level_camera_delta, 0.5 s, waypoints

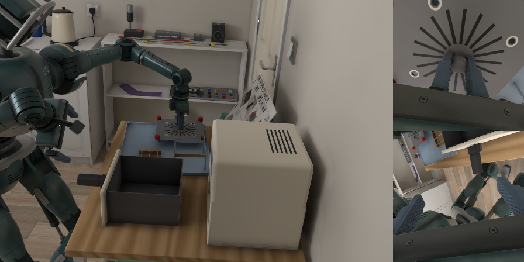R -300 507 959, 17 70 69, -4 71 -71, 110. L -28 748 1556, 0 100 1, 24 1 -97, 21. Base. Camera 1587, 2 44 90, 100 -5 0

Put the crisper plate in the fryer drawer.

R499500500 L491388451500501501479 B500500500
